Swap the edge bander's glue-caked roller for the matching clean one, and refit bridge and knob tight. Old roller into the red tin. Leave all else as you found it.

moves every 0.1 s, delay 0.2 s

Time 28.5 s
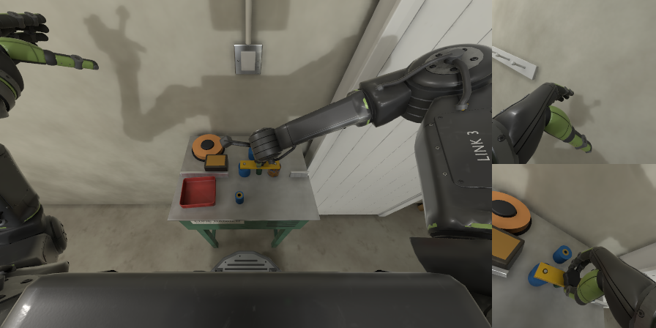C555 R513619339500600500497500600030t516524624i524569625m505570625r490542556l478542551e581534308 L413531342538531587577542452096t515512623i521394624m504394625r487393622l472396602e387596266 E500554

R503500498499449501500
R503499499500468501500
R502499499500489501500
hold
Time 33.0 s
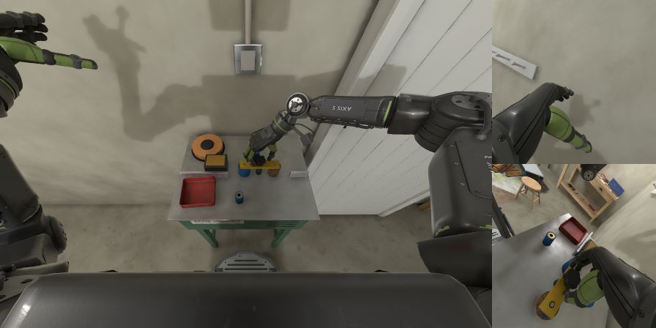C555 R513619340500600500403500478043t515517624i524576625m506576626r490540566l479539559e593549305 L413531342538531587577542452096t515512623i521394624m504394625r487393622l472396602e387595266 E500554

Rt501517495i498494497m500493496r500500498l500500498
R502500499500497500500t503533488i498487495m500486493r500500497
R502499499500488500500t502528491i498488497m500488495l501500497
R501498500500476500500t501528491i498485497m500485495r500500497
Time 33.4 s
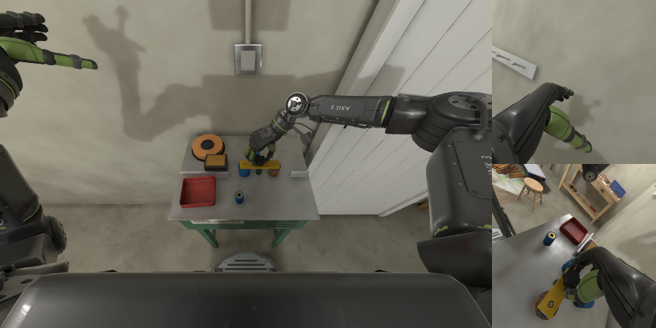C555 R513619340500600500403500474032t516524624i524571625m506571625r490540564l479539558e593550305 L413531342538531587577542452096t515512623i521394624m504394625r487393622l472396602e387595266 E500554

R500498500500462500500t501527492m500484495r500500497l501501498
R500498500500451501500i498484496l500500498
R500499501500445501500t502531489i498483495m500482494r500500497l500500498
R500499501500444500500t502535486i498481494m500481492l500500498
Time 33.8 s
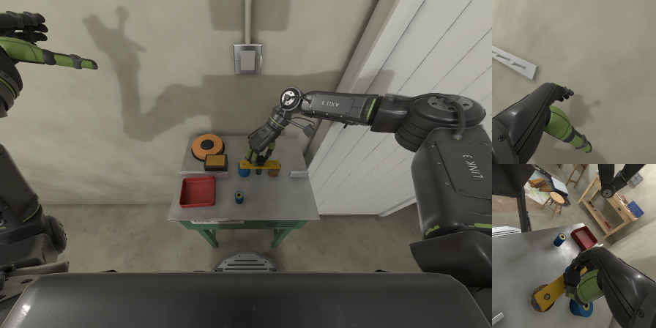C555 R513619340500600500423500437032t516524624i524571625m506571625r491540561l479540556e580554310 L413531342538531587577543452096t515512623i521394624m504394625r487393622l472396602e387595266 E500554

R500498501500445500500t503539483i497479493m499479491r500501497l500501498
R500498500500445500500l500501498
R500498500501444500500t503538484r499501498l500501498
R500498500501444500500t502537484r499501499e466488501
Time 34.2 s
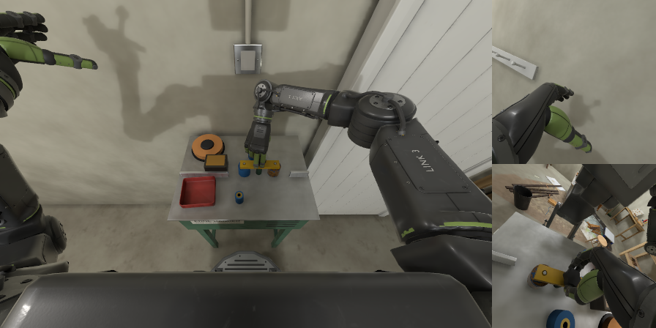C555 R513619340499600500504500400031t516525624i524570625m505571625r491541558l479540553e559555314 L413531342538531587577542452096t515512623i521394624m504394625r487393622l472396602e387595266 E500554

R500498500500444499500
R500498499500444499500t502535485i498480494m501480492r500501499l500501499
R500498499500444500500
R500498499500445500500t502534486i498481494r500501499
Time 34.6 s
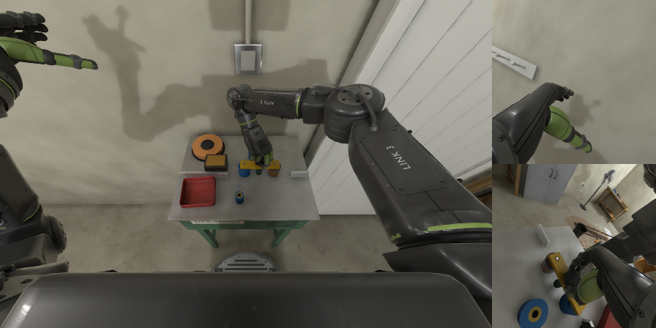C555 R513619340500600500577500436031t515525624i523570625m505571625r490542557l478541551e550550314 L413531342538531587577542452096t515512623i521394624m504394625r487393622l472396602e387595266 E500554

R501498499500445500500
R501498499500445500500t503533488i498482495m500481493
R501498498500445500500i498483495
R502498498500445501500
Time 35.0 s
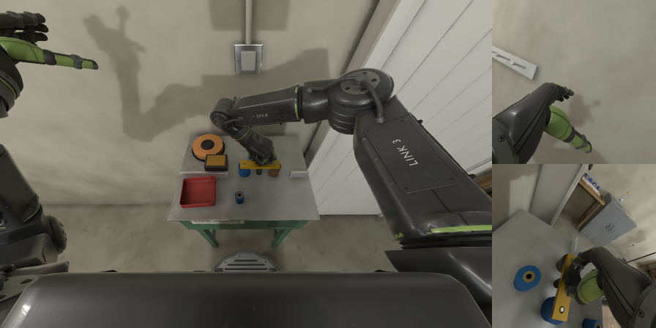C555 R512619340500600500600500504031t513525624i524569625m506571625r490543556l478542551e553542314 L413531342538531587577543452096t515512623i521394624m504394625r487393622l472396602e387595266 E500554

R502499498499445501500t505532488i497485496m499482493e532487496
R502499498499445500500i497486496m499483494e538494495
R502499499500446500500t504531489m500484494
R502499499500446500500
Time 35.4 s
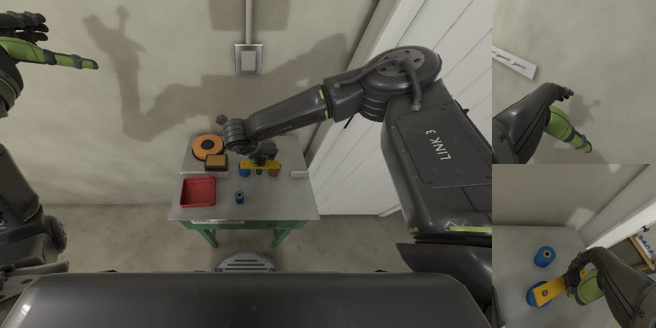C555 R512619340500600500564500577031t514524624i524569625m506571625r490543556l478542551e567536312 L413531342538531587577542452096t515512623i521394624m504394625r487393622l472396602e387595267 E500554

R503499499500446501500
R503499499500445501500
R503499499500445501500
R503500499499448500500e519482486
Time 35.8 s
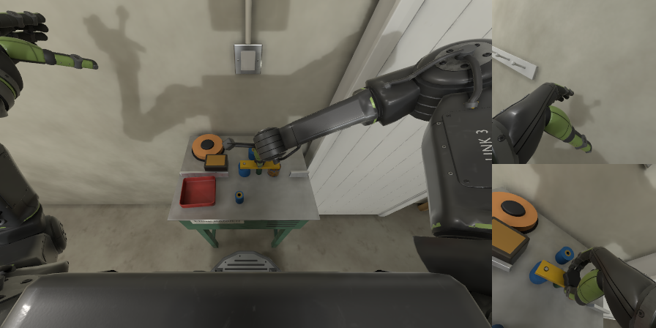C555 R513619339500600500477500597031t515524624i524569625m506571625r490543556l478542551e585533306 L413531342538531587577543452096t515512623i521394624m504394625r487393622l472396602e387595266 E500554

R502499499500468501500
R502499500500489501500t503532488i498484495m499483493
Rt502530489i498485496m499484494
Rt501523493i498489497m500487496r500501500
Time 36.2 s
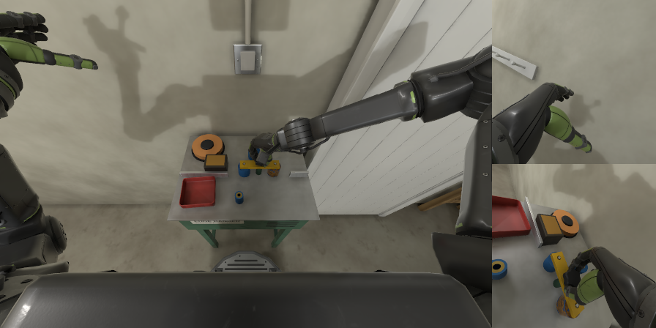C555 R513619339500600500433500574031t515524624i524570625m506571625r490543556l478542551e590528302 L413531342538531587577542452096t515512623i521394624m504394625r487393622l472396602e387596266 E500554

Rt501519495i499491498m500490497
R502499500500501500500t500507499i500497499m500496499r499500500
R501499500500502500500t500499500i500501500m500501500r500499500e503504500
Rt500497500i500503500m500503500e505508500
R502499499500504500500t500496500i500505500m500505500
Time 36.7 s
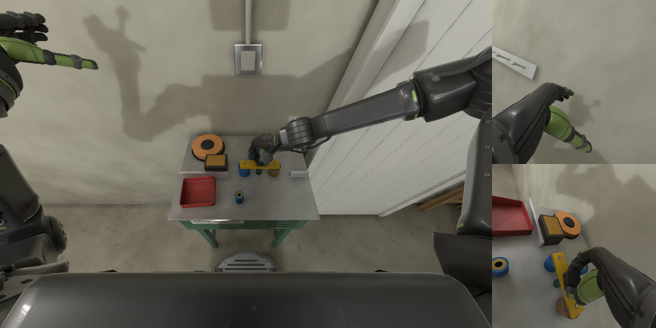C555 R513618339500600500434500575034t515522624i525570625m506572625r490543556l478542551e591528302 L413531342538531587577543452096t515512623i521394624m504394625r487393622l472396602e387595266 E500554

R501499499500512500500t500492500i499509500m500508500r500500503l500498504
R500500499500523500500i499509500m500505500r500499504l500499503
R499499499500538500500t500496500i499504500r500498508l501498506
R499499500501549500500i500499500m501499500l500500503
